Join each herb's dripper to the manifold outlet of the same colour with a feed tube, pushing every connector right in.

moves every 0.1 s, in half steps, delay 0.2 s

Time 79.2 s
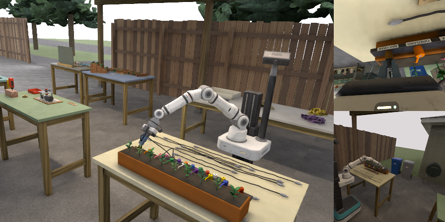C517 R465675632453576456569500427012e573592686

R502500503
R502496503500500500500
hold
hold
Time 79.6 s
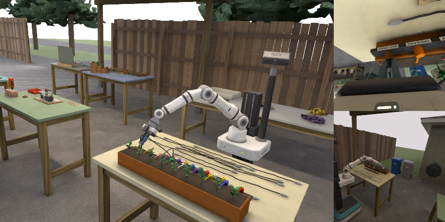C517 R465675632453576456569500427012e573591686

hold
R502496503500500500513
hold
hold
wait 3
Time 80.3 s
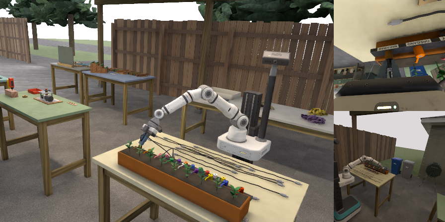C517 R465675632453576456569500427012e573591686

hold
hold
hold
hold
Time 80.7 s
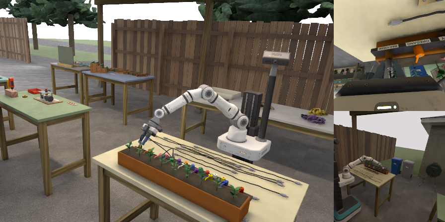C517 R465674633453576456569500427025e574591687

R508480507503504495500
R515458516507510492500
R524430524511514489500
R531418529513516484500
R536406533514520482500
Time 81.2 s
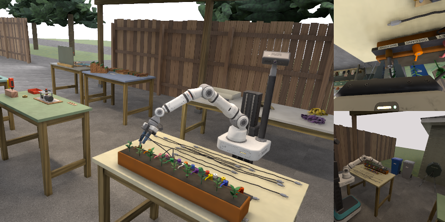C517 R467671634454578459566500425025e575588687

R545406528514522479500
R563422509517524476500
R580448482517526474500
R593478457515526473500
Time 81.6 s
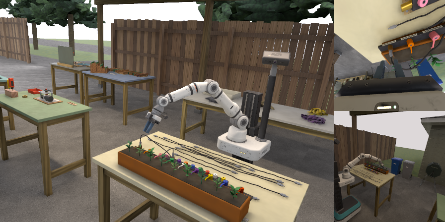C517 R474653640459587471556500417025e583579688

R601498444512524473500
R600512436512522473500
R599516432510522474500
R600518429509522475500
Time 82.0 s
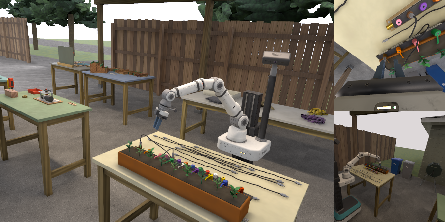C517 R491647634472595487541500409025e590575683

R601518431506522475500
R599516432506520475500
R598516430505520473500
R600516429505520473500
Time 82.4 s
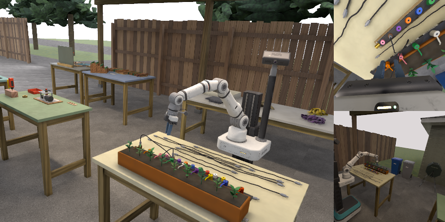C517 R511650620487599496527500404025e594576674

R600518429505522473500
R600518429503522475500
R598522430500522474500
R598526430499520473500
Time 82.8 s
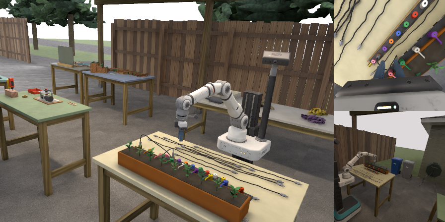C517 R531653606504600501513500401025e597578666

R595528430499520473500
R597532429499520473500
R597534429497522474500
R595536430496522475500
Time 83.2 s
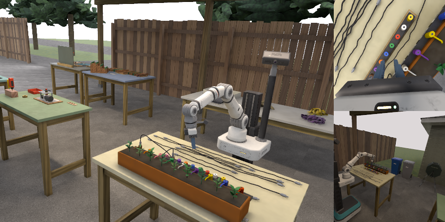C517 R551658592522598500498500400025e600582659

R592536430495522474500
R594536428495520474500
R594536428495520474500
R594534428493520475500
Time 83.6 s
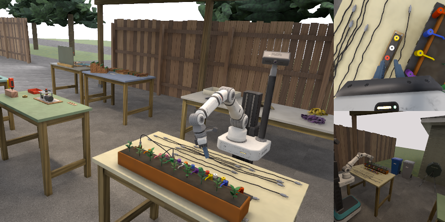C517 R570665578538592493483500401025e603586652

R594534428490522475500
R591534428489522476500
R591534428489522476500
R587534429490520477500
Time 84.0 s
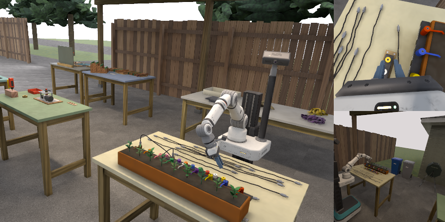C517 R588672563552584483469500405025e606590646

R582538436490520477500
R568542447490518480500
R553548461489516483500
R536544472490512487500
